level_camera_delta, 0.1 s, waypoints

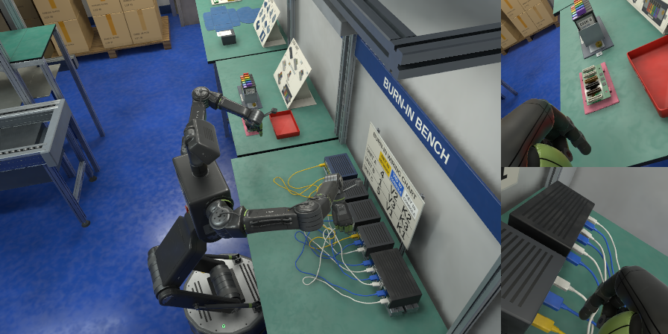R 300 1371 977, 14 99 1, 13 -1 -99, 14, tips 15 26 124, 15 67 125, 6 44 73, -10 41 63, -22 39 58. L -60 1327 1598, 16 99 6, 37 0 -93, 9, tips 15 -30 124, 15 -64 125, 6 -43 74, -10 -41 66, -21 -39 60. Base. Camera 1498, -6 70 71, 100 8 0

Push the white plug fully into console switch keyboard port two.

R509503467498502505501t500500500i500500499m499500501r500500501l501500501 L501500500500500500501t500500500i500500500m500500500l500500500 B500500500
